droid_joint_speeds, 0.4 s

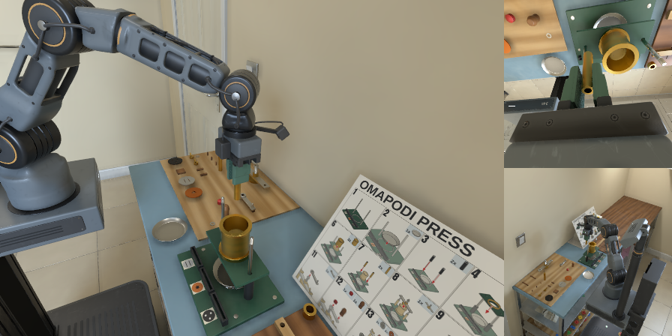R joints 36 32 81 0 68 -39, 479 -307 249, 0 0 -100, 5 -100 0, 15. Torso joints 539. Base. Camera 251 -761 557, 44 75 -49, 88 -48 5

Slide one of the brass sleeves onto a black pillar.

[0.41, 0.41, -0.81, 0.01, 0.41, 0.03, 0.92, 0.000, 0.000, 0.000, 0.000]
